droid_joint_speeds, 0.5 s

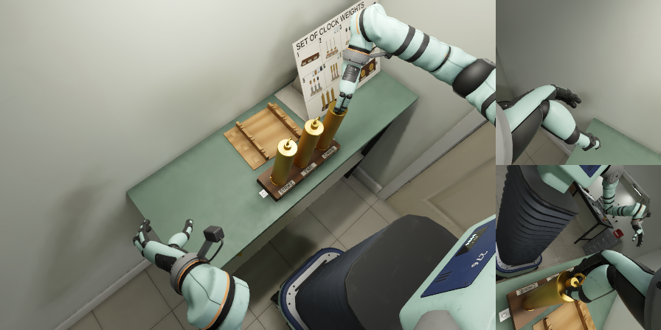R joints 59 49 -36 82 146 -120 -35, 481 -196 244, 0 1 -100, -45 89 1, 15, tips 13 24 105, 20 52 106, 5 53 106. L joints 8 59 9 135 59 -93 134, 469 350 322, 63 -44 -64, -58 -82 0, 66, tips 13 0 105, 20 -79 106, 5 -79 105. Torso joints 283. Base. Camera 265 337 866, 34 -31 -89, -65 -76 2

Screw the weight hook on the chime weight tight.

[0.04, -0.02, -0.04, -0.06, 0.09, -0.11, -0.06, 1.00, 0.004, 0.039, -0.016, -0.004, -0.019, -0.007, -0.001, -0.017, -0.009, 0.00, 0.00, 0.00, 0.00, 0.00, 0.00, 0.00, 0.18, 0.000, 0.000, 0.000, 0.000, 0.000, 0.000, 0.000, 0.000, 0.000, 0.000, 0.000, 0.000, 0.000]
